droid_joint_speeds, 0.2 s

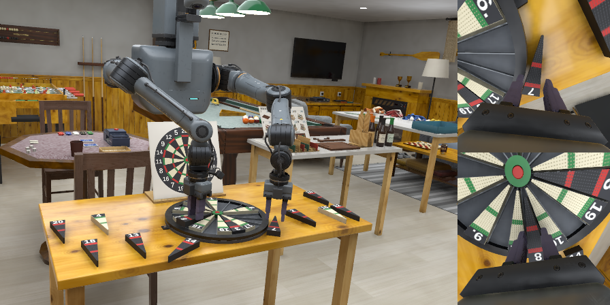R joints 96 12 -128 86 -54 8 -122, 503 -94 52, 0 -1 -100, 96 28 0, 30. L joints 82 14 -107 51 -71 6 93, 607 162 53, 0 0 -100, 60 80 0, 42. Torso joints 761. Base. Camera 1705 -656 586, -85 48 -23, 47 88 7

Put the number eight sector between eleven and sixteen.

[-0.05, -0.08, 0.02, -0.02, 0.00, -0.03, 0.06, 0.72, 0.00, 0.00, 0.00, 0.00, 0.00, 0.00, 0.00, 0.55, 0.000, 0.000, 0.000, 0.00]
